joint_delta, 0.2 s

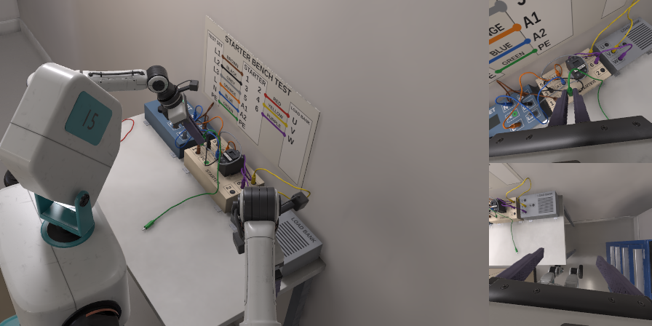R joints 134 55 -88 106 -58 103 -112, 385 -217 404, 22 17 -96, -13 -97 -20, 128. L joints 111 69 -109 89 99 -60 -4, 582 401 187, 46 -19 -87, -37 -93 0, 13. Torso joints 393. Base. Camera -58 -731 1309, 43 59 -68, 85 -51 10

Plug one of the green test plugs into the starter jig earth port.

L429550503521506636431487 B500500500
